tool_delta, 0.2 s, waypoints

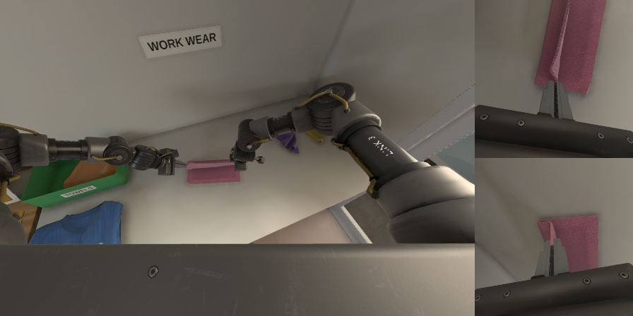R 0 652 417, -12 92 37, 5 38 -93, 3. L -261 649 397, 41 84 36, 4 38 -93, 2. Base. Head 0 56. Camera 746, 0 83 56, 100 0 0

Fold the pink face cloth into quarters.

R501521508510500499501 L496521509509500504500 B500500500
